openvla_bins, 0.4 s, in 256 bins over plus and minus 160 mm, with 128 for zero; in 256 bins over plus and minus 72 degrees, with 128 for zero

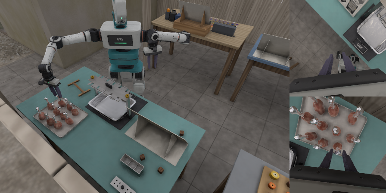R -697 -11 1389, 1 71 71, -94 -24 25, 39. L 59 -235 1364, 1 71 70, -96 21 -20, 38. Base. Camera 1091, -1 -71 -70

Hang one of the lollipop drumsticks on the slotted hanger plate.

128 128 128 127 128 128 41 128 128 128 128 128 128 76 128 128 128
